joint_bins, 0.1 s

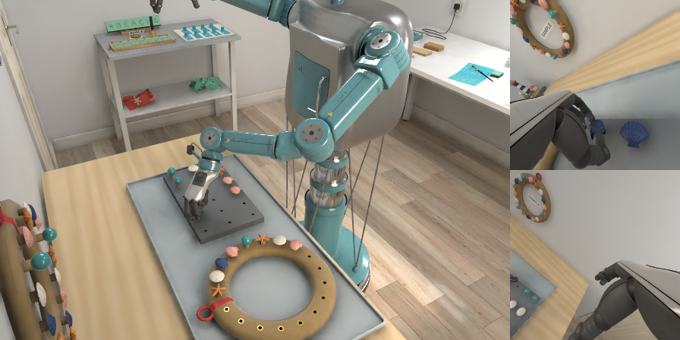R joints 113 33 -59 95 75 -111 55, 490 -170 535, 0 0 -100, 100 0 0, 96, tips 15 -12 123, 21 106 124, 4 106 125. L joints 58 15 -70 67 16 -85 94, 588 163 42, 1 1 -100, -74 -67 -1, 14, tips 17 -27 106, 17 -67 108, 7 -44 67. Torso joints 354. Base. Camera 838 1033 820, -37 -73 -57, -89 45 0

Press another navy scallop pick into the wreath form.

128 128 128 128 128 128 128 255 128 128 128 128 128 128 128 128 128 129 129 129 132 129 124 127 0 128 128 128 128 128 128 128 128 128 128 128 128 128
